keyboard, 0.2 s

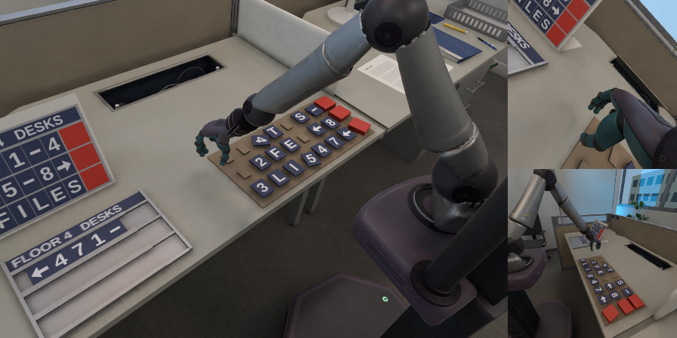R -39 725 732, 0 100 0, -85 0 53, 47, tips 15 16 125, 24 78 125, 6 78 125, -10 41 66, -21 39 59. Base. Camera 794, 7 72 69, 99 -10 0

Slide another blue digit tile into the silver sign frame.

> d32 w32 e11
